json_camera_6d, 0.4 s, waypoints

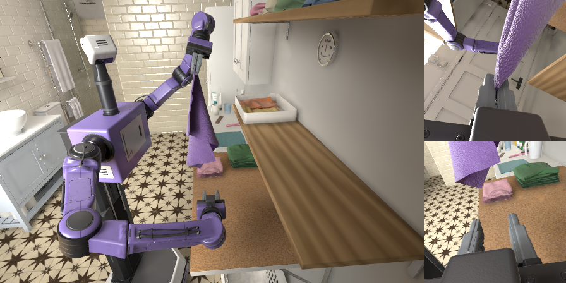R -5 204 829, -1 -28 96, 100 -4 0, 36. L -64 -270 822, -14 96 -23, 96 18 20, 7. Base. Camera 1647, -3 -88 -47
{"right": {"position": [-0.005, 0.204, 0.829], "rotation": [-0.041, -0.959, -0.280, 0.999, -0.043, 0.002], "gripper": 0.036}, "left": {"position": [-0.064, -0.270, 0.822], "rotation": [-0.234, 0.197, 0.952, 0.962, 0.185, 0.199], "gripper": 0.007}, "base": [0.000, 0.000, 0.000]}

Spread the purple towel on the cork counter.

{"right": {"position": [-0.006, 0.203, 0.829], "rotation": [-0.043, -0.959, -0.280, 0.999, -0.048, 0.010], "gripper": 0.036}, "left": {"position": [-0.064, -0.270, 0.822], "rotation": [-0.222, 0.199, 0.954, 0.965, 0.181, 0.187], "gripper": 0.004}, "base": [0.000, 0.000, 0.000]}
